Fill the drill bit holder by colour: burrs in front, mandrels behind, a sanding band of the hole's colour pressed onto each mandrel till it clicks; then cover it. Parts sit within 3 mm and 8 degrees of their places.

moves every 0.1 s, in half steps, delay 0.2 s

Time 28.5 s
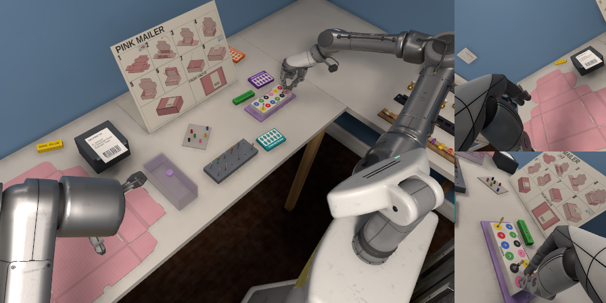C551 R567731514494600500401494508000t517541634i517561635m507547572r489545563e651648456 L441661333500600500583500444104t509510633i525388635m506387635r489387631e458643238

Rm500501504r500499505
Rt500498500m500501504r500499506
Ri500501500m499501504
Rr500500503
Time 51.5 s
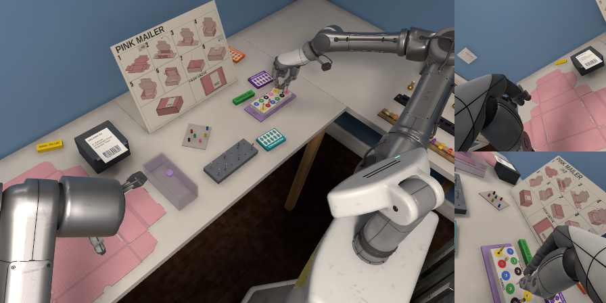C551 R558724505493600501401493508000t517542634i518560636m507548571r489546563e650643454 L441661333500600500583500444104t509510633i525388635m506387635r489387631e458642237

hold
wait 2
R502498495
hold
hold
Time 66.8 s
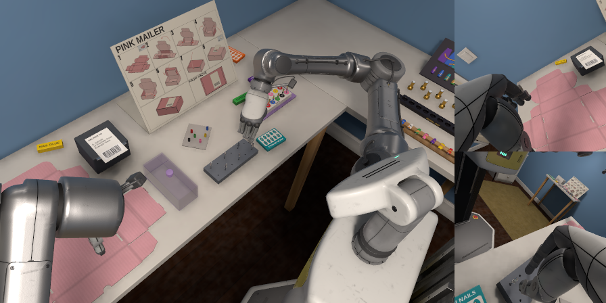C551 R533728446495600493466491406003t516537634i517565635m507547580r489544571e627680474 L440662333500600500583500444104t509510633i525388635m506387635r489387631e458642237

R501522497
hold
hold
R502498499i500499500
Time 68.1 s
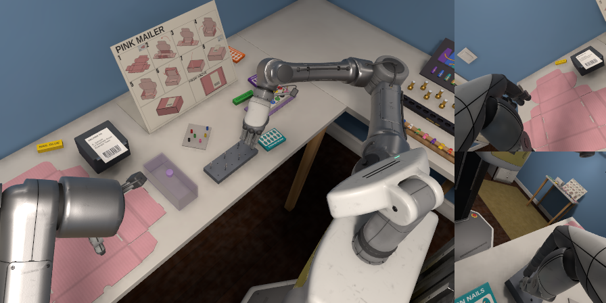C551 R533733446493599492466491406000t517539634i517559636m507547580r489544571e628682473 L441662333500600500583500444104t509510633i525388635m506387635r489387631e458642237

Rt501511496i502491496r500500497
Rt501510497m500500497r500500497
Rt500506498i501494498m500500497r500500497
Rt500503499i500497499m500500497r500500497
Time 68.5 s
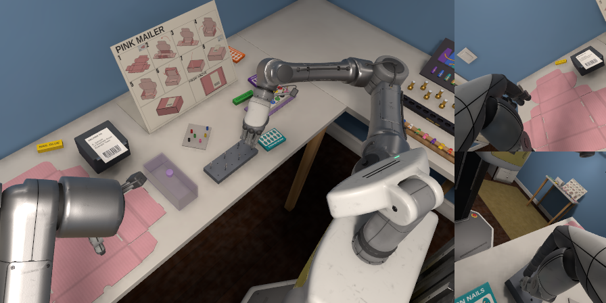C551 R533733446493599492466491406000t517541633i518558635m507547576r489544567e628682473 L441662333500600500583500444104t509510633i525388635m506387635r489387631e458642237

Rt500503499m500500497r500501497
R502496499m500501498
R502480499t500503499i500497499r500501500
R501462502m500500501
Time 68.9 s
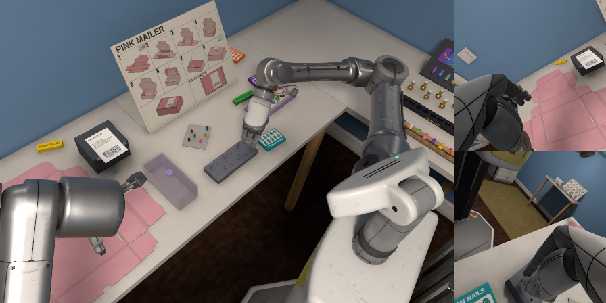C551 R533733446493599492466491406000t517540634i518558635m507547572r489544563e628682473 L440662333500600500583500444104t509510633i525388635m506387635r489387631e458642237

R503446521500492500500
R506440543500484500500r500500501e480484505
R507452576502478499500
R510472601501476497500
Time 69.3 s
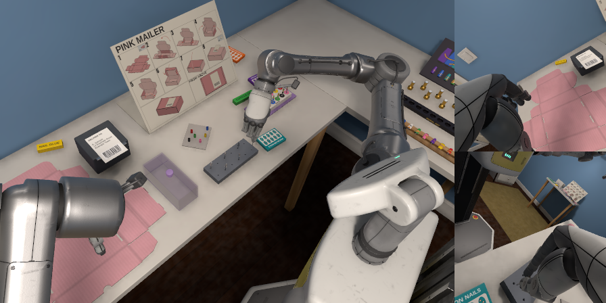C551 R534725449493599492469491405000t517540634i518558635m507547573r489545564e628680473 L441661333500600500583500444104t509510633i525388635m506387635r489387631e458642237

R511484613501474497500
R514486614503474497500
R513486612505474496500t501504499i501496499
R512488611505476496500t501505499i501495499m500500499r500500499e432500510
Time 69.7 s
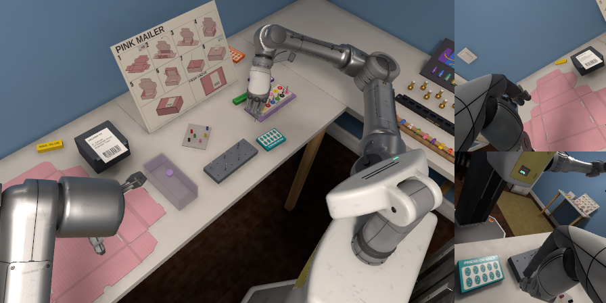C551 R536719469495600492486491401000t517540634i518558635m507547573r489545565e621680475 L440662333500600500583500444104t509510633i525388635m506387635r489387631e458643238

R510502601503476497500e433484508 Le500494500
R510518585503478497500e439476505 Le500498500
R506536552505482498500m500500499e456488504
R503540523505490498500e477492502
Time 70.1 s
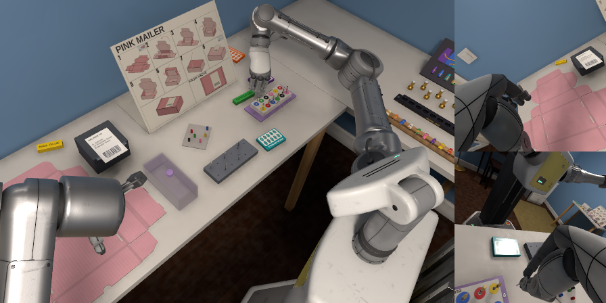C551 R538719493498600491504491400000t517541634i518558636m507547572r489545564e606679477 L441662333500600500583500444104t509510633i525388635m506387635r489387631e459642237

R503528503e493496499
Ri500496499
Rt500503499i500497499m500500501
Rr500500501
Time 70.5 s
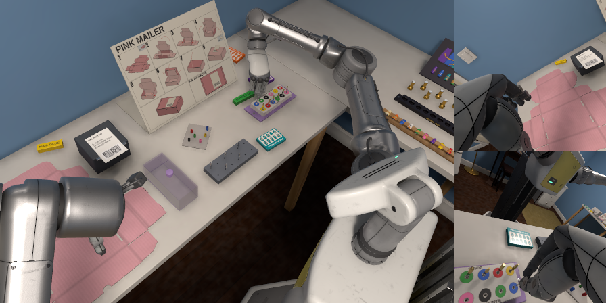C551 R539725496500600493508493401000t517541634i518558636m507547572r489545564e604678477 L441661333500600500583500444104t509510633i525388635m506387635r489387631e459642237

hold
Rm500500501
hold
R501498497
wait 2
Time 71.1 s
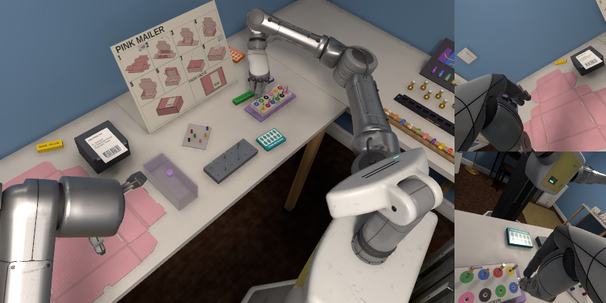C551 R539725496500600494508494401000t517540634i518558636m507547573r489545565e604678477 L441661333500600500583500444104t509510633i525388635m506387635r489387631e459642237

R501506497
R502514495
R502518495
R501518497i500497499
R502518499t500501500i500499500
R502516499t500499500i500501500
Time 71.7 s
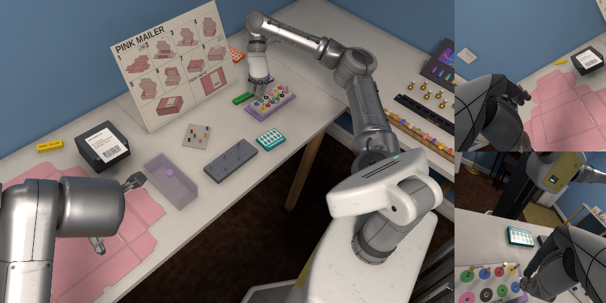C551 R539728495500600494508494401000t517540634i518558636m507547573r489545565e605680477 L441661333500600500583500444104t509510633i525388635m506387635r489387631e459642237

R501510497
Rt500499500i500501500
Rt500499500i500501500
Rt499497500i499503500
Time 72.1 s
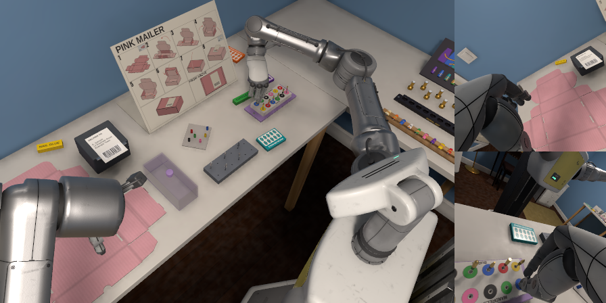C551 R539731496500600494508494401000t517539634i518559636m507547573r489545565e605681477 L441661333500600500583500444104t509510633i525388635m506387635r489387631e459642237

Ri499503500
Ri500504500m500500501r500500501
R501494497i500504500m500500502r500499504
R501476497m500500502r500499505
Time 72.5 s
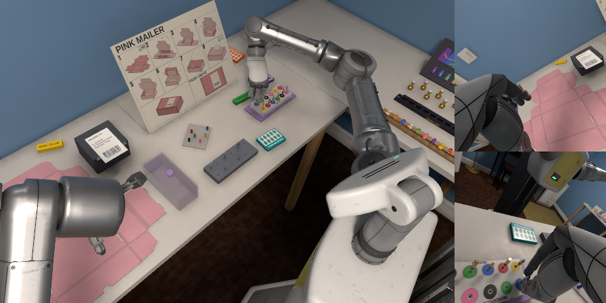C551 R539731495500600494508494401002t516536634i517562636m507547573r489545565e605681477 L441661333500600500583500444104t509510633i525388635m506387635r489387631e459642237

R499458494500498500500m500500502r500499504
R492444477500492500500m500500502r500500503e492466497
R483446453500488500500m500500502e491462500
R472462427500484500500m500500502r500500501e488474499 Le496500502
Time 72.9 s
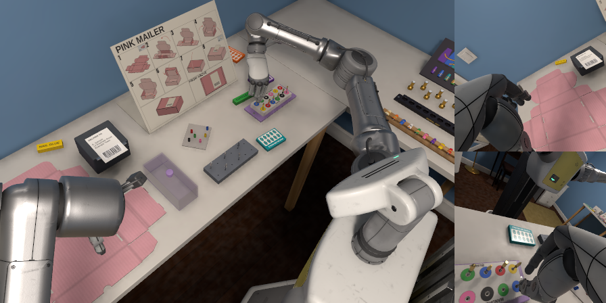C551 R538726495500600494509494401004t516536634i517565636m507547576r489544570e605677477 L441661333500600500583500444104t509510633i525388635m506387635r489387631e459642237

R465484408500482500500m499500502
R462502401499480498500m499500502
R461504399497480499500m500500502
R461510399498482501500
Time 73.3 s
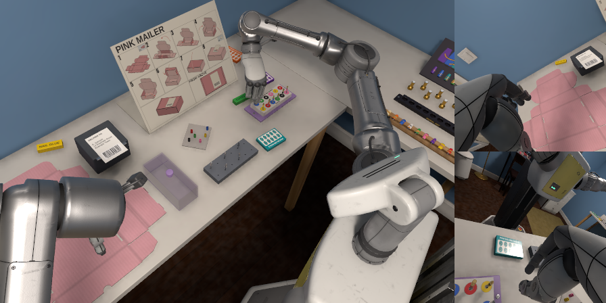C551 R534720482501600494519494402004t516536634i517565636m507547578r489544571e604674477 L441662333500600500583500444104t509510633i525388635m506387635r489387631e458642237

R462512401498482501500e462514499
R465514406500482500500e453512499 Le497502503
R467514412500484500500
R474514426498488501500
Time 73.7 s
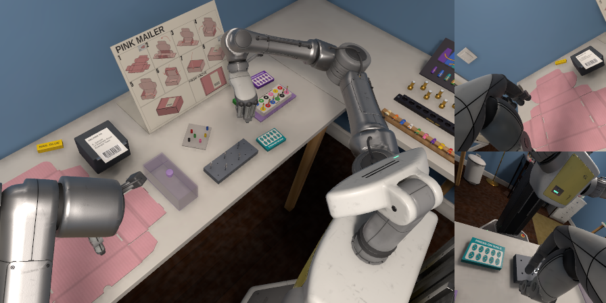C551 R524722460502600494534494406004t516536634i517565636m507547580r489544571e595676477 L441661333500600500583500444104t509510633i525388635m506387635r489387631e458641237

R481508447498490501500
R491504471498494501500
R497500488
hold
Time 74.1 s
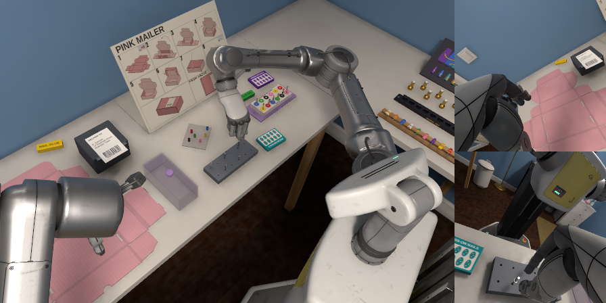C551 R519725447503600495542494409004t516536634i517565636m507547580r489544571e589679477 L440662333500600500583500444104t509510633i525388635m506387635r489387631e458642237

hold
hold
hold
R514516502498500505500
R521532504495500509500
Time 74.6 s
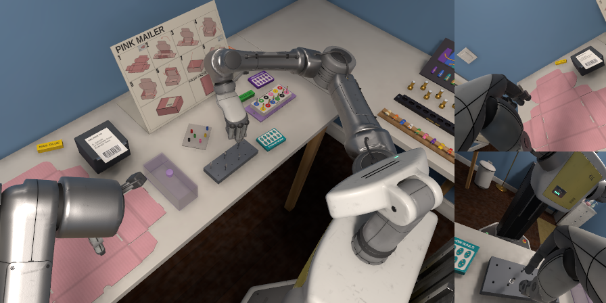C551 R519725446503600494542494410004t516536634i517565636m507547580r489544571e589679477 L440662333500600500583500444104t509510633i525388635m506387635r489387631e458642237

R519540503
R509534500
R502522499
R502508499501500502500
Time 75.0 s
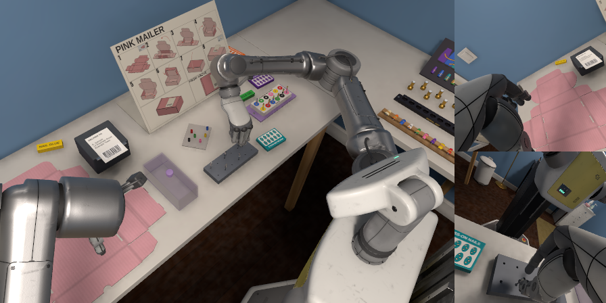C551 R522732446499600492542493410004t516536634i517565636m507547580r489544571e593682477 L441661333500600500583500444104t509510633i525388635m506387635r489387631e458642237

hold
Rt500501500i500498500
Rt500504500i500495500
Ri500495500
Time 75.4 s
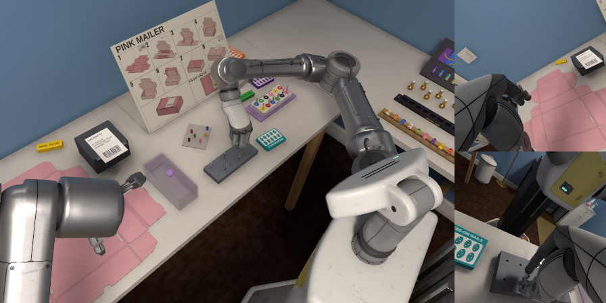C551 R522733446498600492542494410004t516536634i517565636m507547580r489544571e594683477 L441661333500600500583500444104t509510633i525388635m506387635r489387631e458642237

Rt500504500i500494500
Rt501503500i501494500
Rt501503500i501494499
Rt500502499i501496498
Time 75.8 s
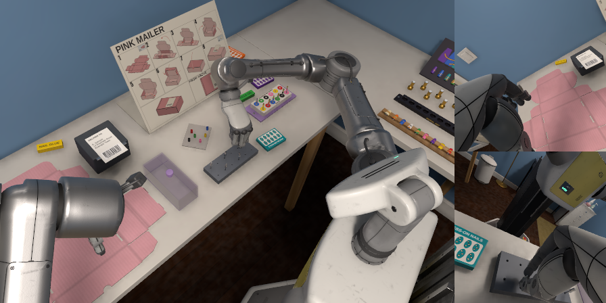C551 R522733447498600492542494410000t517540634i517560636m507547580r489544571e594683477 L440662333500600500583500444104t509510633i525388635m506387635r489387631e458642237

Rt500507498i501493497m500500498r500500498
Rt501512496i502489496m500500496r500500497
Rt501512496r500500497
Rt501511496i502488496m500500497r500500497
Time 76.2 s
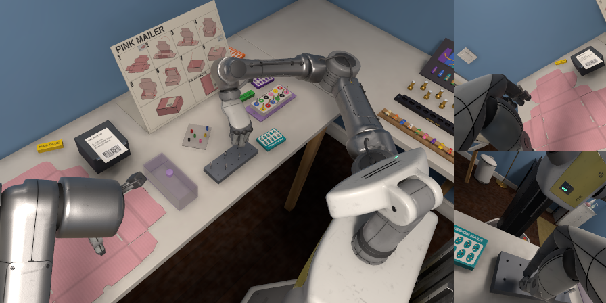C551 R522733446498600492542494410000t517541634i518558636m507547578r489544570e594683477 L440662333500600500583500444104t509510633i525388635m506387635r489387631e458642237

Rt501511497m500500497r500500497
Rt501510497m500500497r500500497
Rt501511497m500500497r500500497
Rt501511496m500500497r500501497
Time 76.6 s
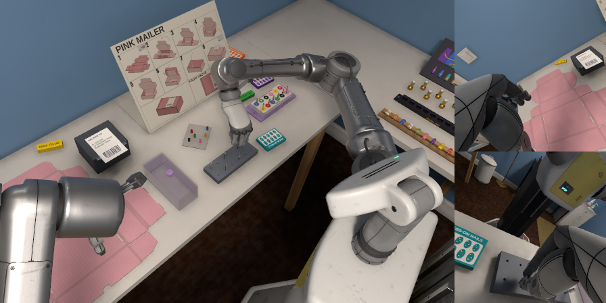C551 R522733446498600492542494410000t517541634i518558636m507548574r489544566e594683477 L440662333500600500583500444104t509510633i525388635m506387635r489387631e458642237

R501494497t501510497i501490496m500500497r500501497
R501480497t501508497i501491497m500500497r500501497
R503462503i501492497m500500497r500501498e498480501
R508444518499506498500t501507498m500501498r500501499e504468500
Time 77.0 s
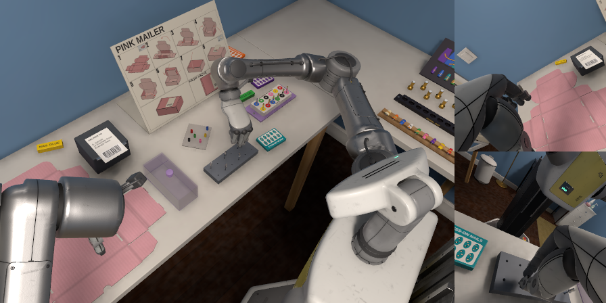C551 R522732446498600492542494410000t517541634i518558636m507548571r489545562e594683477 L440662333500600500583500444104t509510633i525388635m506387635r489387631e458642237

R515434539499510498500t501506498i501493497e513464501
R528440567501514497500i501494498m500500501e530470500
R537454588501516497500r500500501e537476499
R541466602501518497500e532478499
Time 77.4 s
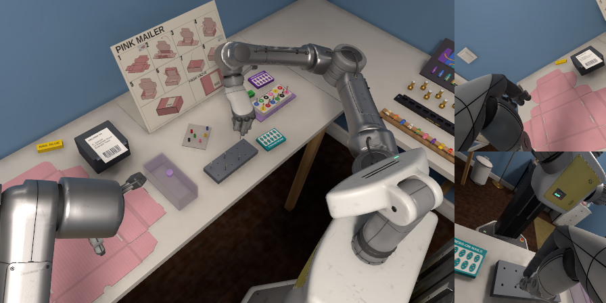C551 R525720454499600492537493407000t517540634i518558635m507548569r489546561e598675477 L440662333500600500583500444104t509510633i525388635m506387635r489387631e458642237

R543472606501516497500t501505499m500500501e525482498
R543478606503516497500r500500501
R543486606503516497500m500500501
R544492608503516497500t501506498i501494498e500490500
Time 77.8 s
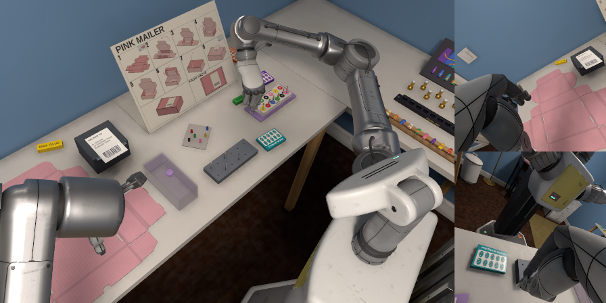C551 R533714475499600492526493404000t517540634i518558636m507548570r489546562e604671477 L440662333500600500583500444104t509510633i525388635m506387635r489387631e458643238

R542502604503516497500m500500501e491476500
R534526586503516497500e487484499
R526550563503514497500e486510502
R515558533503510497500e492522501
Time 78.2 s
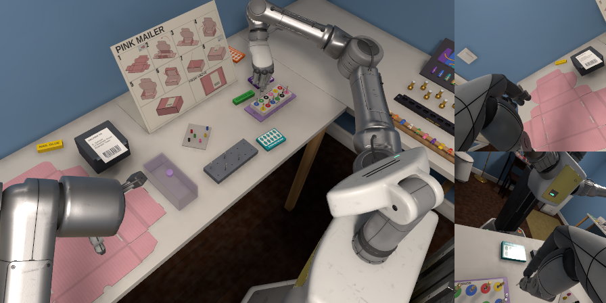C551 R541715496500600492514492401000t517540634i518558636m507548571r489546563e604668477 L441661333500600500583500444104t509510633i525388635m506387635r489387631e458642237

R505550511504506498500
R502530499
R501510497
hold
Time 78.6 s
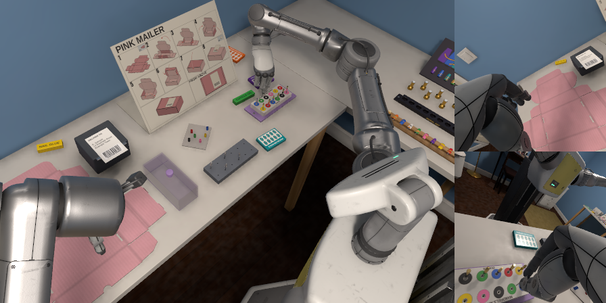C551 R543725500501600493509493401000t517540634i518558636m507548571r489546563e604672477 L441661333500600500583500444104t509510633i525388635m506387635r489387631e458642237

hold
R501506497
R501514497
R501518497
R499518498t501504499i501496499r500500501
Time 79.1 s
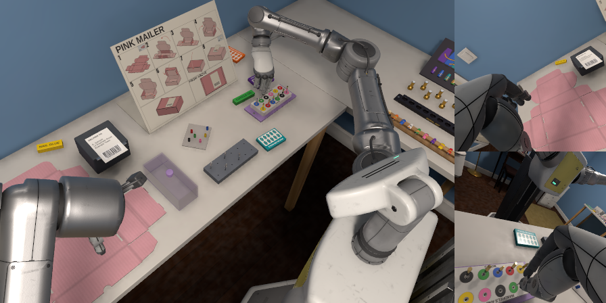C551 R543726500501600494509494401000t517540634i518558636m507548571r489546563e604672477 L441661333500600500583500444104t509510633i525388635m506387635r489387631e458642237

R501518497t500501500i500499500r500500501
R501516497t500499500i500501500r500500499
R502508499r500500499
R502502499t500499500
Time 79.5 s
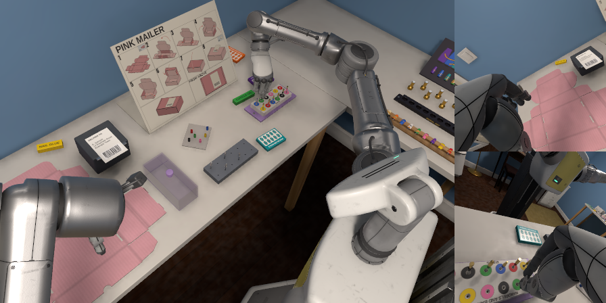C551 R543730500501600494509494401000t517540634i518559636m507548571r489546563e604674477 L441662333500600500583500444104t509510633i525388635m506387635r489387631e458642237

Rt500499500i500501500
R501498497t499497500i499503500
Rt499496500i499504500
Ri499505500m500500502r500499503
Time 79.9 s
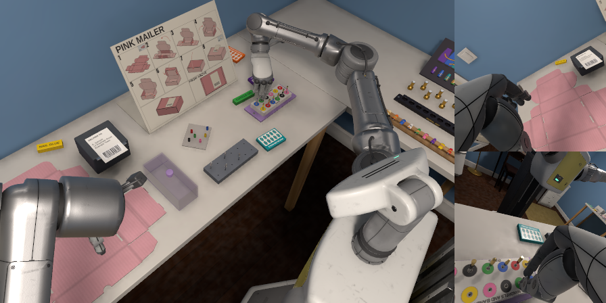C551 R543731500501600494509494401000t517538634i518560636m507548571r489546562e604674477 L441661333500600500583500444104t509510633i525388635m506387635r489387631e458642237

Rt500499500r500499505
Rt500501500m500500502r500499506
R501494497m500500502r500499505
R501476497m500500502r500499504
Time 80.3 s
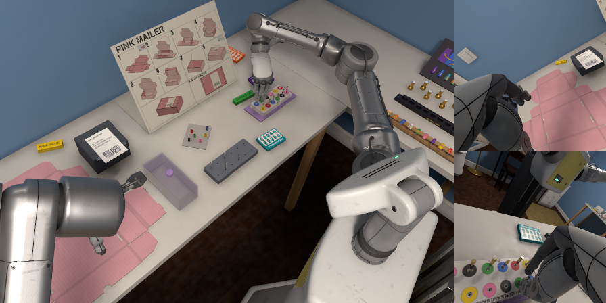C551 R543731500501600494509494401005t516535634i517565636m507548573r489545566e604674477 L441661333500600500583500444104t509510633i525388635m506387635r489387631e458642237

R499454494m500500502
R491444471500494500500m499500502
R481446443500488500500m499500502
R471466416500486500500m500500502e503480497
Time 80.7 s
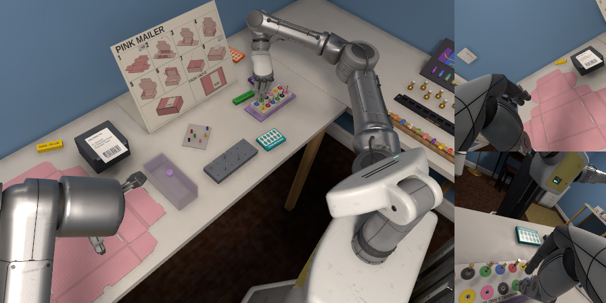C551 R543726500501600494509494401004t516536634i517565636m507548575r489543571e605672477 L441661333500600500583500444104t509510633i525388635m506387635r489387631e458642237

R466486399500486500500m500500502
R464498391498486501500m500500502
R464500391498484501500
R464504391498484501500m500499502
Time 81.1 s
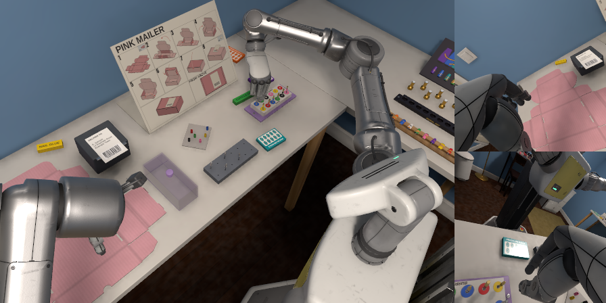C551 R536720482502600495519495402004t516536634i517565636m507548578r489543571e606669477 L440662333500600500583500444104t509510633i525388635m506387635r489387631e458643238

R463508392498484501500e466506502
R462510390496486502500e461508502
R464512391496486502500e452510502
R466514395498486501500
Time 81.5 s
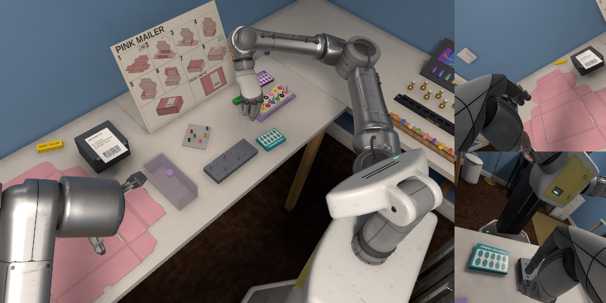C551 R529721461502600495530495405004t516536634i517565636m507547580r489543571e600670477 L441661333500600500583500444104t509510633i525388635m506387635r489387631e458642238

R468514403498486501500
R473510420498488501500
R479508439498492501500
R489504465498496501500
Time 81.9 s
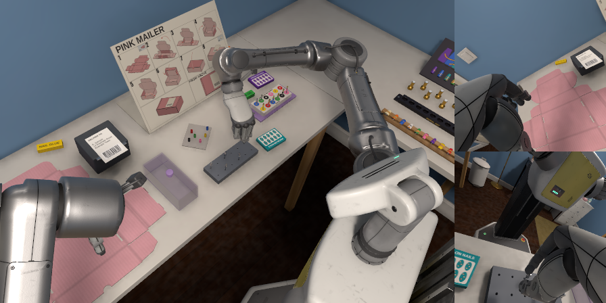C551 R522724441503600495539494408004t516536634i517565636m507547580r489543571e590672477 L440662333500600500583500444104t509510633i525388635m506387635r489387631e458642237

hold
hold
hold
R502498499
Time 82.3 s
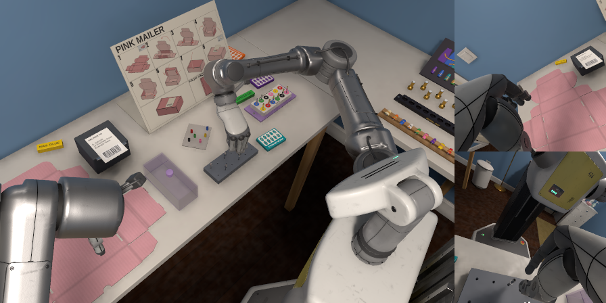C551 R520725435503600495542494409004t516536634i517565636m507547580r489543571e588674477 L440662333500600500583500444104t509510633i525388635m506387635r489387631e458642237

R502502499498500501500
R511516504494500501500
R517530508487500501500
R516538506489500500500
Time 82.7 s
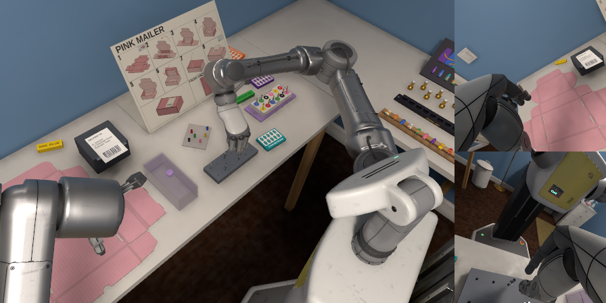C551 R520725435503600494542493409004t516536634i517565636m507547580r489543571e588674477 L440662333500600500583500444104t509510633i525388635m506387635r489387631e458642237

R507536501e498516501
R502522499
R502506499500500500500
hold
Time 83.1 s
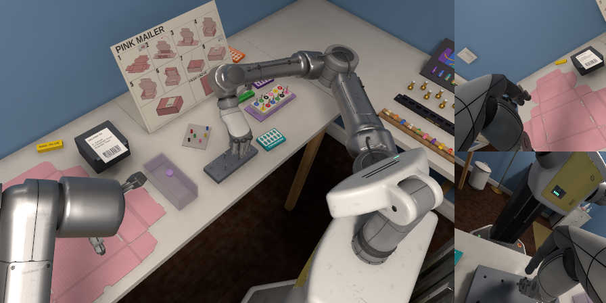C551 R522733436503599488542488410004t516536634i517565636m507547580r489543571e590678477 L441662333500600500583500444104t509510633i525388635m506387635r489387631e458643238

Rt500502500i500497500
Rt501505500i501493500
hold
Rt501504500i501493499
